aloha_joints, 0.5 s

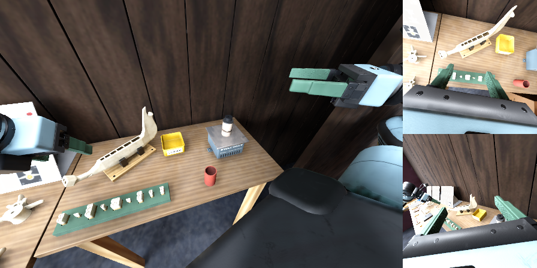R joints 12 52 80 143 -71 69 7, 313 -383 387, 88 48 -7, 48 -88 -6, 110. L joints 123 34 -72 117 -103 92 60, 504 87 265, 51 -19 -84, -35 -94 0, 73. Torso joints 414. Base. Camera 180 -48 480, 64 -43 -64, -56 -83 0
[2.149, 0.595, -1.248, 2.034, -1.805, 1.604, 1.048, 0.66, 0.203, 0.901, 1.396, 2.490, -1.239, 1.207, 0.124, 1.00, 0.414, 0.000, 0.000, 0.000]

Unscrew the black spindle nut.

[2.148, 0.596, -1.248, 2.033, -1.805, 1.603, 1.046, 0.66, 0.202, 0.903, 1.394, 2.491, -1.241, 1.205, 0.125, 1.00, 0.414, 0.059, 0.053, -0.270]
